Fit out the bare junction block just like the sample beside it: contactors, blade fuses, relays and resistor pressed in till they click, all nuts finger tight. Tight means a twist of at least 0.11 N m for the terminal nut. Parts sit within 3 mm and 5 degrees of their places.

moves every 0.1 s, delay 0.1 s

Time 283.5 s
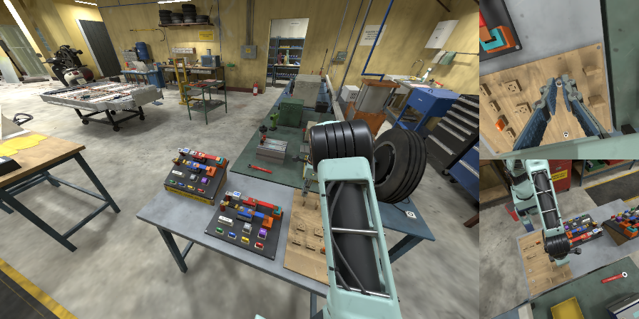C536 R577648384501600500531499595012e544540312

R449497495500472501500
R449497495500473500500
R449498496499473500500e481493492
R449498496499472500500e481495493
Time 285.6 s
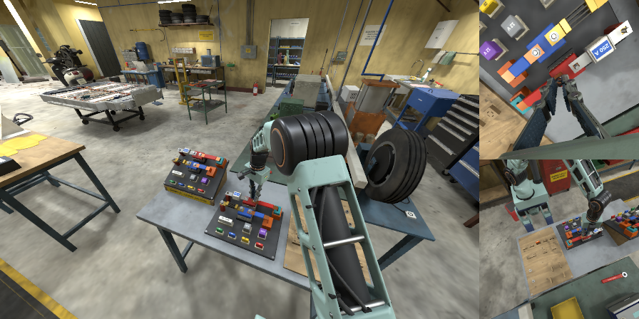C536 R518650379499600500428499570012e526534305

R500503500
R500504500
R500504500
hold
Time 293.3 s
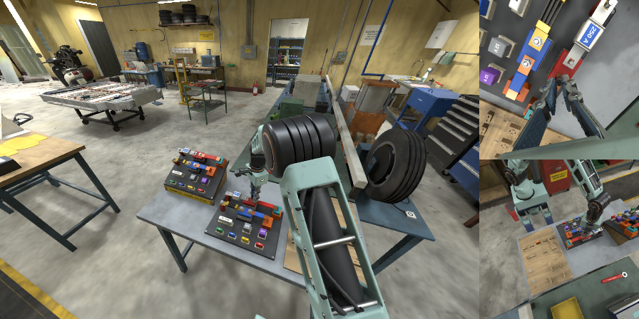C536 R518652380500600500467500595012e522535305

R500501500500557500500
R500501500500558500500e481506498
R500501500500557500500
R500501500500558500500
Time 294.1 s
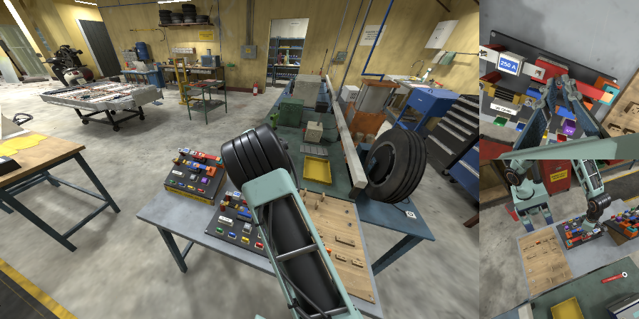C536 R518652379500600500600500506012e505541303

R500501500500558499500e481511498
R500501500500558499500
R500501500500557500500
R501501500500557500500e483513499
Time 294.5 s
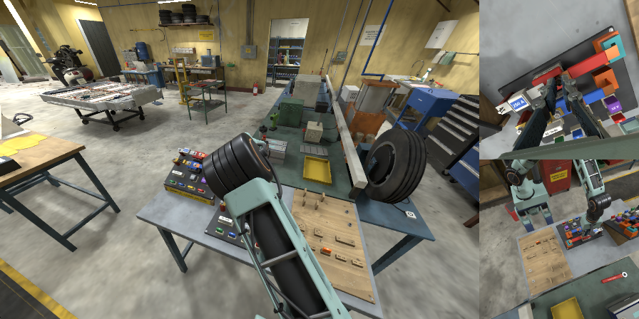C536 R518652379500600500568500427012e499545302

R500501500499558500500
R500500500500557499500
R500500500500557499500e485515498
R501500500500557500500
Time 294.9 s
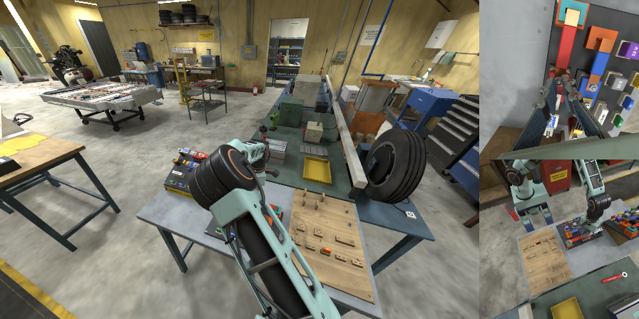C536 R518653379500600500499500400012e493549302

R501500500500557500500
R500501500499558499500e487516500
R500501500499558499500
R500500500500554500500e489515500
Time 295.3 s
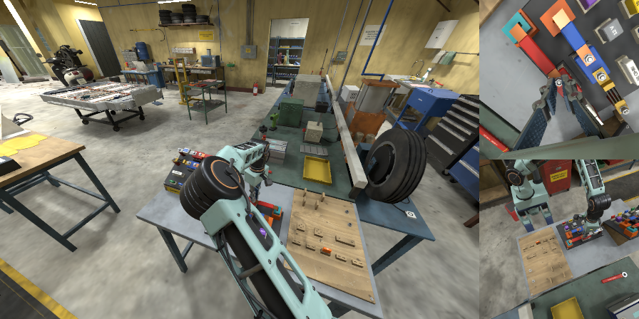C536 R519653379500600499422500437012e488555301

R500500500500533500500
R500500500500511499500
hold
R500500500500500500500
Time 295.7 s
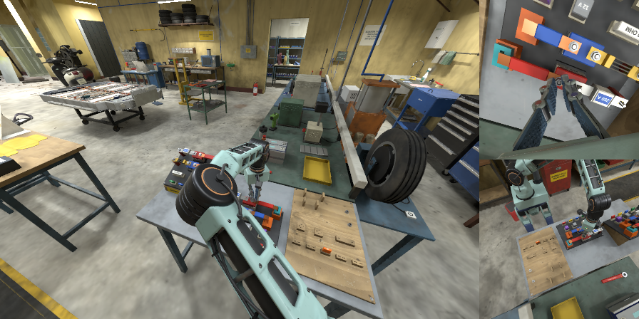C536 R518653379500600500404500473012e485559301

R500500500500500500510
hold
hold
hold
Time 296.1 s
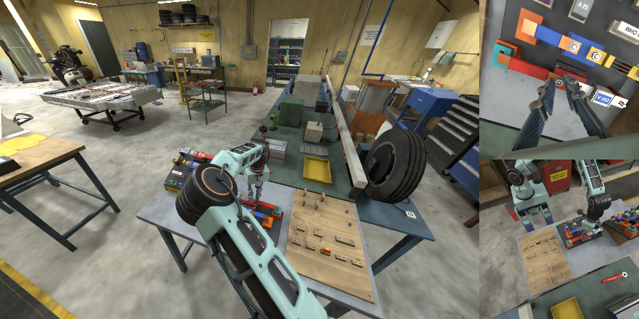C536 R519653379500600500404500473022e485559301

R501500500500496500500
R501498500500476500500
R500496500500454500500
R500496500500444500500e510485500
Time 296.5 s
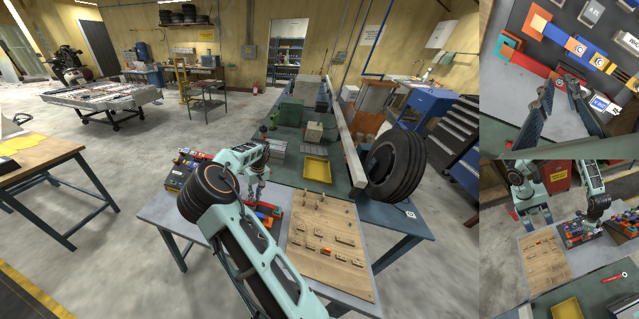C536 R519652379500600500413500450022e486558301

R500498500500442500500e510487500
R500500500500443500500
R500500500500443500500
R500500500500442500500e513487501
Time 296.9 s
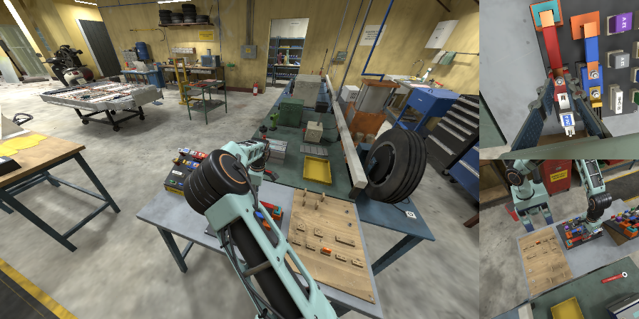C536 R519651379500600500493500400022e492550301

R500500500500442500500
R499500500500442500500
R500500500500443500500e514489501
R500500500500442500500
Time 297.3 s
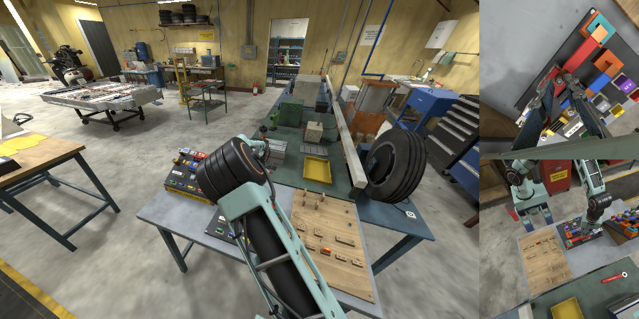C536 R518651379500600500564500423022e497546302

R500500500500442500500
R501499500500442500500e515491502
R500499500500443500500
R499500500500443500500
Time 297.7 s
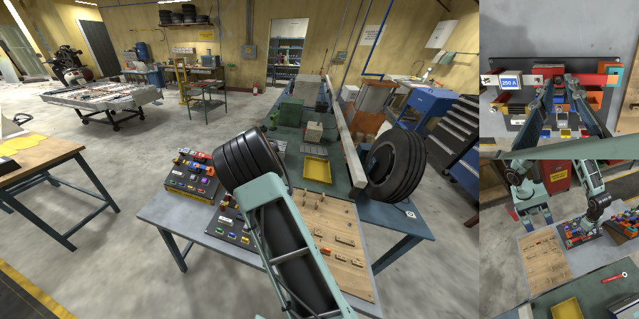C536 R518651379500600500600500501022e504541302

R500500499500443500500
R501500500500442500500e516494503
R500500500499442500500
R500500500500443500500
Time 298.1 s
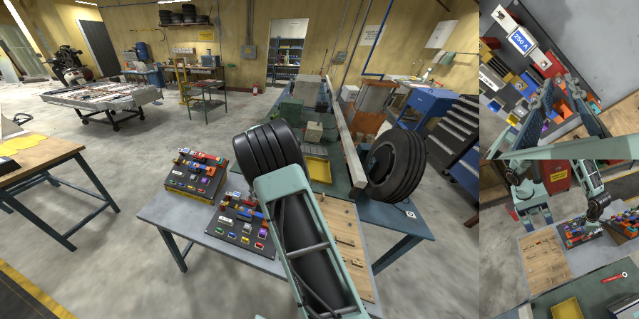C536 R519651379500600500564500577022e511537303

R500500500500443500500
R500501500500443500500e514496503
R500502500500443500500
R500503500500443500500
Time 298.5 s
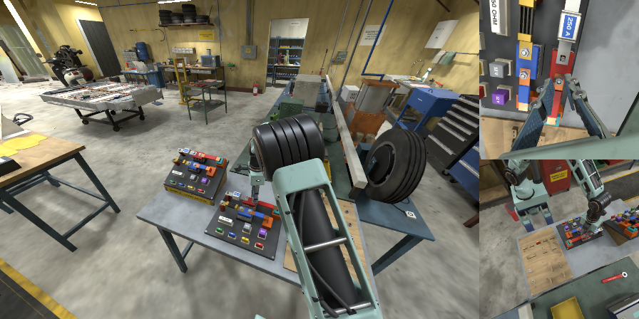C536 R518652379500600500472500596022e520535305

R501503500500446501500
R500502500500467501500
R500500500500488500478
hold
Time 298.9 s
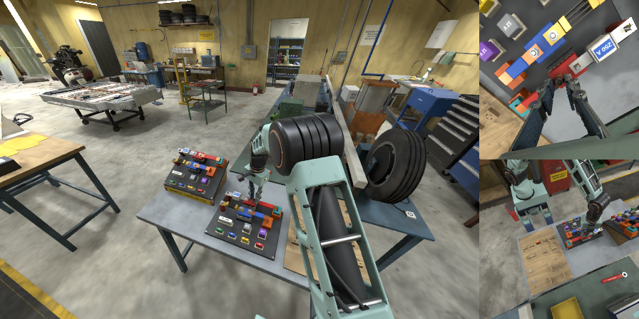C536 R518652380500600500428500569022e525535306

hold
hold
hold
hold
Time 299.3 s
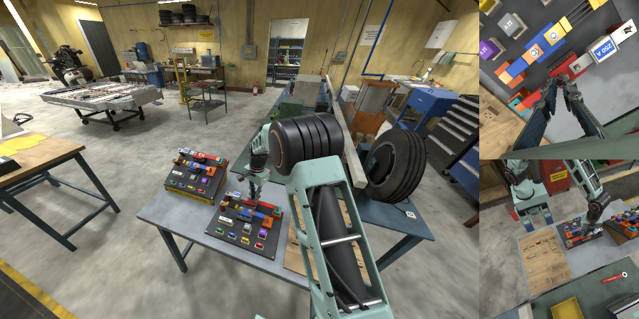C536 R518652380500600500428500569012e525535306

R500501500500504500500e495501499
R500501499500524500500e489502498
R500501499500546500500
R500501500500556500500
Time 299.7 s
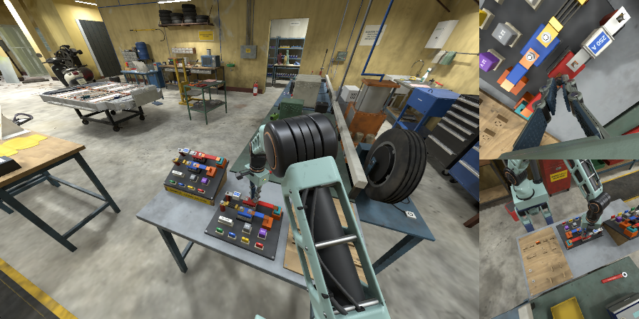C536 R518652380500600500447500585012e523535306

R500501500500558500500
R500501500500558500500e480505498
R500501500500558500500
R500501500500558499500
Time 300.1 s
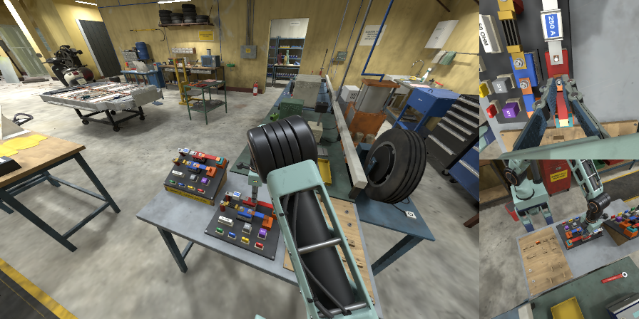C536 R519653379500600500542500591012e514537304

R500501500499557499500
R500501500499557500500e481509498
R500501500500558500500
R500501500500557499500
